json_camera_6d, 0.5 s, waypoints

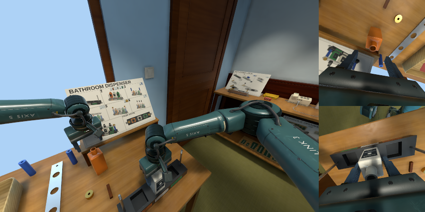R -11 279 425, 0 89 46, -80 28 -54, 63. L -309 165 474, -18 78 60, -66 36 -66, 78. Base. Camera 545, 0 -89 -46
{"right": {"position": [-0.011, 0.279, 0.425], "rotation": [0.606, 0.367, -0.706, -0.796, 0.284, -0.535], "gripper": 0.063}, "left": {"position": [-0.309, 0.165, 0.474], "rotation": [0.734, 0.509, -0.450, -0.656, 0.358, -0.664], "gripper": 0.078}, "base": [0.000, 0.000, 0.000]}

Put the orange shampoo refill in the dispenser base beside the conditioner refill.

{"right": {"position": [-0.011, 0.279, 0.424], "rotation": [0.606, 0.368, -0.705, -0.795, 0.285, -0.535], "gripper": 0.063}, "left": {"position": [-0.306, 0.241, 0.508], "rotation": [0.731, 0.519, -0.443, -0.656, 0.359, -0.664], "gripper": 0.078}, "base": [0.000, 0.000, 0.000]}
